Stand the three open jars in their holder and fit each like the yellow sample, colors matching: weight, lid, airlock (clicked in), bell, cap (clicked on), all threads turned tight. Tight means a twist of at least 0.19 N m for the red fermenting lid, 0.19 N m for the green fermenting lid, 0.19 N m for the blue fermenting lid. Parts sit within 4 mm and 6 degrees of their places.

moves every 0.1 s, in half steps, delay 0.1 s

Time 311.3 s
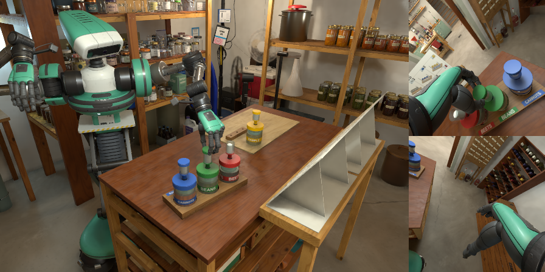C526 R351576484501600500532500405096t515488623i521606624m504606625r487607622l472604602e273576510 L508612468500600499446501584034t514479624i524430626m506431625r490457556l478458551e491560574

L502510501t500502500i500499500r500501500
Lt500502500i500499500m500498500
Lt500502500i500498500m500498500
Lt500505500i500493500m500493500r500500501l500501501
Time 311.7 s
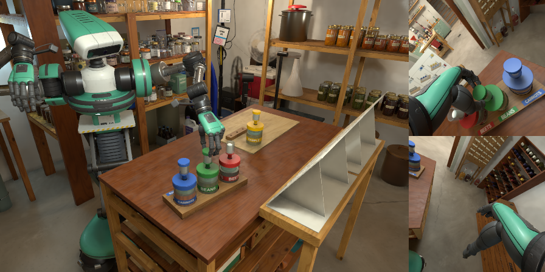C526 R352576484501600500532500405096t515488623i521606624m504606625r487607622l472604602e273576510 L508614468500600500446500584038t514482624i524429626m506429625r490458556l478458551e491560574

Lt501504500m500493500r500502503
Lt501502500r500501506l501502505
Lr500501504l500501503
Lr500500503l501501506
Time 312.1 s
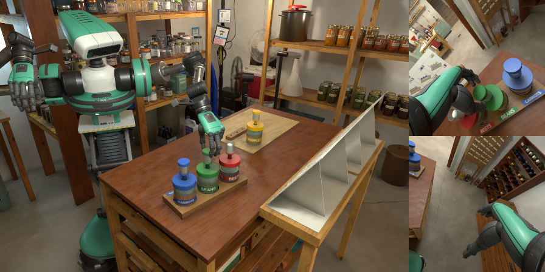C526 R352576484501600500532500405096t515488623i521606624m504606625r487607622l472604602e273576510 L508614469500600500446500584049t514486624i524422626m506422625r490460560l478460554e491560574

Lt500499500r500500502
Ll501501504
Lm501500500r500500502
L500496500r500500502
L500486500r500500502
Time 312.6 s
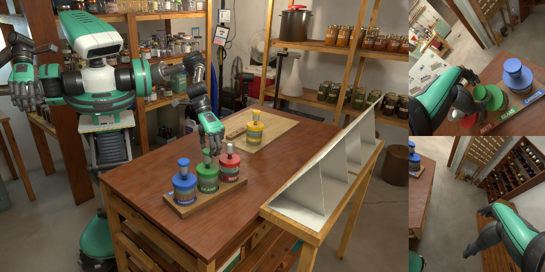C526 R352576484501600500532500405096t515488623i521606624m504606625r487607622l472604602e273576510 L508614469500600500446500584048t515485624i524422626m506422625r490460563l479461559e491560574

L500476500t500497500i500503500m500502500r500500502
L499476502t500492500i500509500m500508500
L496484502t500488500i500513500m500512500
Lt500489500i500512500m500512500
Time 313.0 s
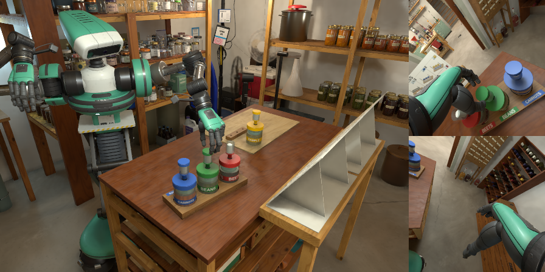C526 R352576484501600500532500405096t515488623i521606624m504606625r487607622l472604602e273576510 L508610469500600500446500584042t515482624i524425626m507424625r490460566l479461559e491559575

L499498502t500491500i500506500m500505500
Lt500497500i500505500m500505500
Lt500497500m500504500
Lt500501500i500502500m499500500
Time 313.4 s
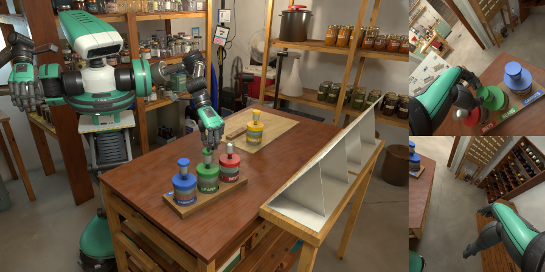C526 R352576484501600500532500405096t515488623i521606624m504606625r487607622l472604602e273576510 L507609469500600500446500584020t515471624i524436626m507435625r490460566l479461559e491558575

Lt501494499i499504499m500502499r500500499
Lt500498500i500501500m500502500r499500500
Lt500496499i499503499m500502499
Lt501490497i499505498m500505498r500500498l500500498
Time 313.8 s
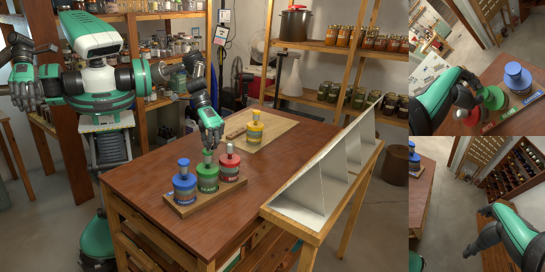C526 R352576484501600500532500405096t515488623i521606624m504606625r487607622l472604602e273576510 L507609469500600500446500584014t515468624i524440625m506437625r490460566l479461559e491558575

Lt500500501i500499500m500500501r500500501l500500501
Lr500500501l500500501
Ll500500501
L500502500t500502500
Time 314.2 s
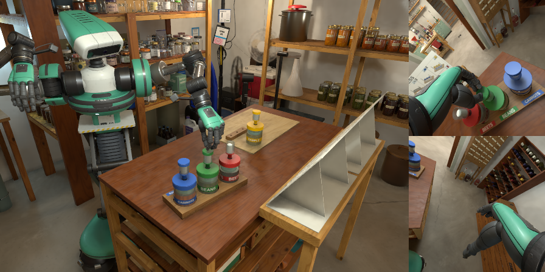C526 R352576484501600500532500405096t515488623i521606624m504606625r487607622l472604602e273576510 L507609469500600500446500584008t515464624i523442625m506440625r490460565l479461559e491558575

L500506500
L500508500
L500510500
L500510500
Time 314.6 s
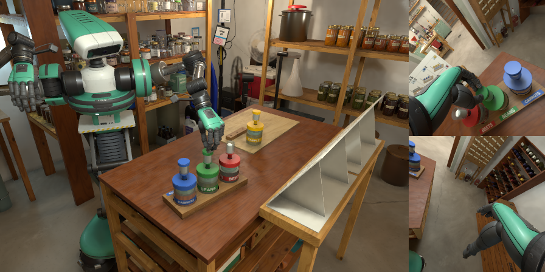C526 R352576484501600500532500405096t515488623i521606624m504606625r487607622l472604602e273576510 L507610469500600500446500584013t515467624i524440625m506439626r490460566l479461560e491559575

L499512502
L499516502
L502522501
L502526501
